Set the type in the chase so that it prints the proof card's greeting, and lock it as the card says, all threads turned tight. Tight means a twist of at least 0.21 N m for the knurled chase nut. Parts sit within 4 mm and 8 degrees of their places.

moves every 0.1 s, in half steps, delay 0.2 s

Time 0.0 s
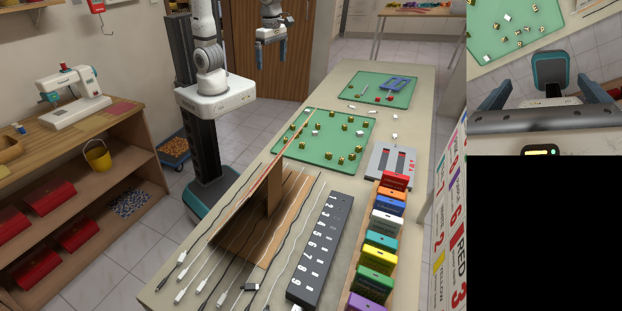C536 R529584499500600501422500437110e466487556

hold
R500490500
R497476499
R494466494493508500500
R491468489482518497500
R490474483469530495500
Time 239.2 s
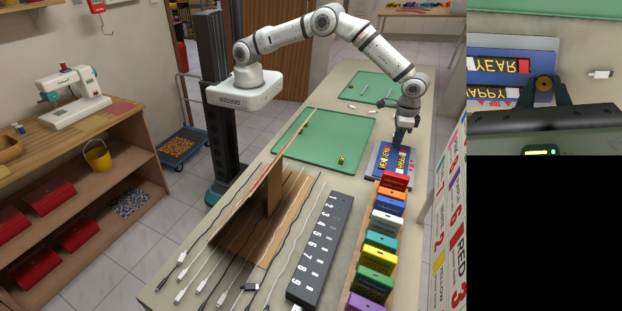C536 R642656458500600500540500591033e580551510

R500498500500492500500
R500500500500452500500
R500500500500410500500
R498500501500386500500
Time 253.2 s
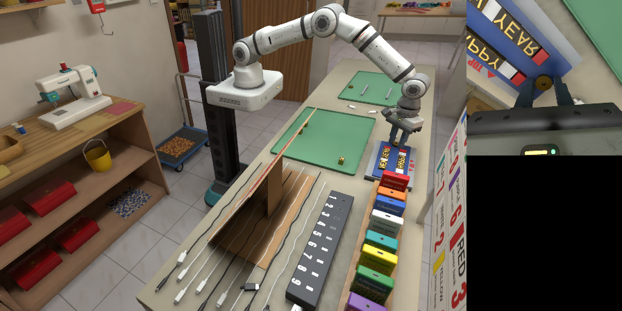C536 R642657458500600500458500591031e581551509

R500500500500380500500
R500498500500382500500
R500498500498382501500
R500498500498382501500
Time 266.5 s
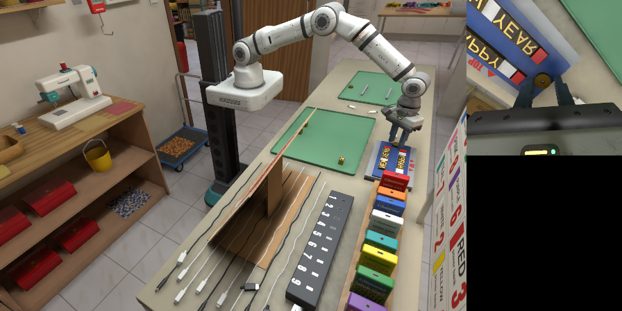C536 R642655458500600500469500595033e580549510

R512490621500454500500
R512498630500450500500
R512498630500450500500
R512500630500450500500
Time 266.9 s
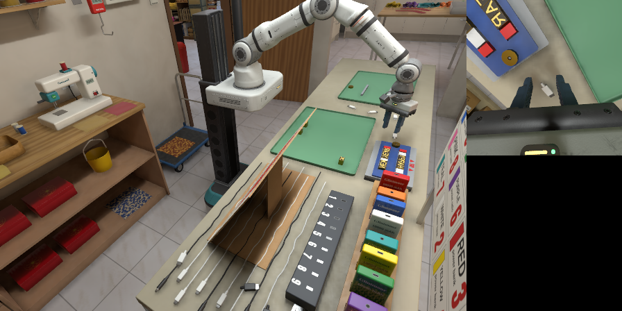C536 R644650478500600500447500585039e581537521

R514500629501450502500
R512500630501450502500
R511500628501450502500
R511500628502450499500
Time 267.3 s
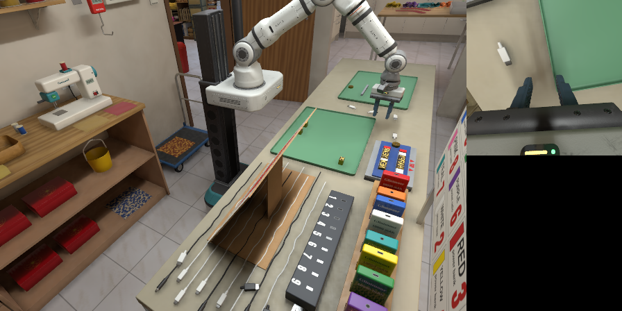C536 R646650505500600499420500560039e583529535

R512500630502450499500
R512500630502450499500
R512498630501450502500
R514500629501450502500
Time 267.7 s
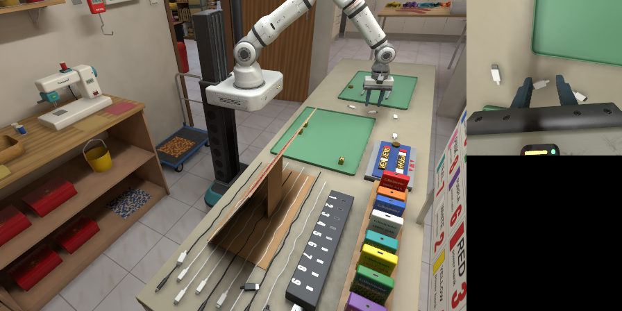C536 R648650531500600500404500528039e585525549

R512500630500450500500
R512500630502450499500
R511498628502450499500
R513500627500450500500
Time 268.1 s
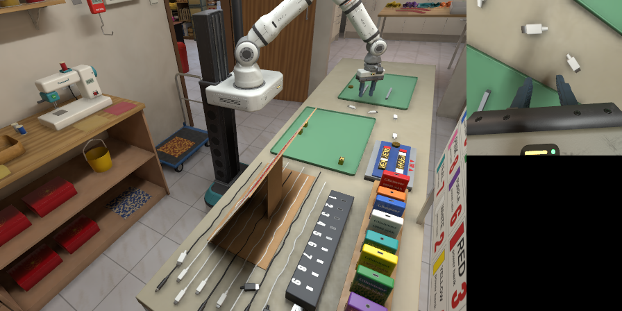C536 R651650558500600499400500493039e587524563

R512500630500450500500
R512502630501450502500
R510504627501450502500
R510514615502454499500
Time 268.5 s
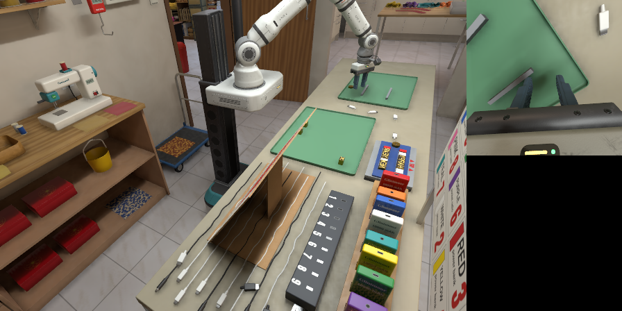C536 R653650584500600499409500458039e588525578

R509524597502462499500
R506528561502472499500
R503528528500482500500
R501516509
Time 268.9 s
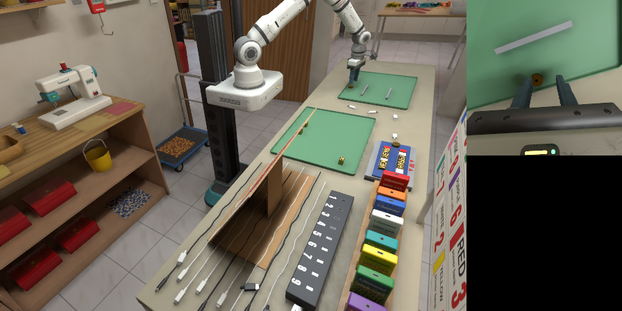C536 R655652608500600500427500431039e589530591

hold
hold
hold
R501512497
